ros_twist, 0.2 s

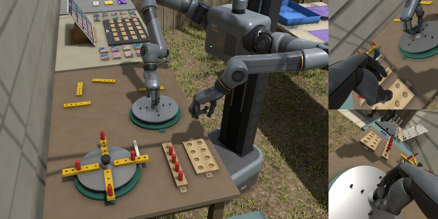R 529 -14 87, 0 -2 -100, 50 87 -1, 27, tips 16 24 123, 25 67 125, 6 67 124, -14 43 56. L 502 280 164, 0 0 -100, -82 57 0, 33, tips 17 -22 124, 26 -72 125, 6 -71 125, -13 -40 66. Base. Camera 1182 962 871, -48 -66 -58, -81 59 0

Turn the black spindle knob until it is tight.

right_twist: {linear: {x: -0.004, y: 0.002, z: -0.005}, angular: {x: 0.00, y: -0.01, z: -1.30}}
right_gripper: {position: 0.012}
right_thumb: {thumb_x: 0.000, thumb_y: 0.000, thumb_z: 0.000}
right_index: {index_x: 0.000, index_y: 0.000, index_z: 0.000}
right_middle: {middle_x: 0.000, middle_y: 0.000, middle_z: 0.000}
right_ring: {ring_x: 0.000, ring_y: 0.000, ring_z: 0.000}
left_twist: {linear: {x: 0.000, y: 0.000, z: 0.000}, angular: {x: 0.00, y: 0.00, z: 0.00}}
left_gripper: {position: 0.033}
left_thumb: {thumb_x: 0.000, thumb_y: 0.000, thumb_z: 0.000}
left_index: {index_x: 0.000, index_y: 0.000, index_z: 0.000}
left_middle: {middle_x: 0.000, middle_y: 0.000, middle_z: 0.000}
left_ring: {ring_x: 0.000, ring_y: 0.000, ring_z: 0.000}
cmd_vel: {linear: {x: 0.000, y: 0.000}, angular: {z: 0.00}}
